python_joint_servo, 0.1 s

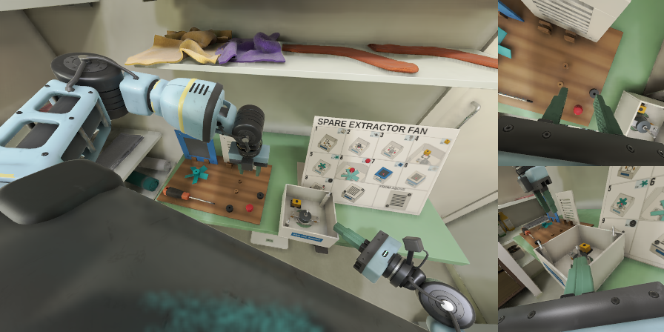R joints 3 24 -6 123 -101 53 -53, 388 -125 950, 47 85 -25, 87 -49 0, 0. L joints 114 39 -111 113 -98 74 -90, 447 179 990, 16 6 -99, 26 -97 -1, 44. Torso joints 495. Base. Camera 115 33 1418, 61 27 -74, 41 -91 0
right.servo_j([0.056, 0.424, -0.107, 2.145, -1.770, 0.918, -0.932])
right.gripper.move(0.000)
left.servo_j([1.986, 0.681, -1.935, 1.978, -1.706, 1.300, -1.568])
left.gripper.move(0.044)
torso.move(0.495)
base.move(0.000, 0.000, 0.000)

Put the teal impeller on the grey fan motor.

right.servo_j([0.058, 0.426, -0.110, 2.140, -1.779, 0.922, -0.926])
left.servo_j([2.004, 0.836, -1.978, 2.061, -1.789, 1.283, -1.595])
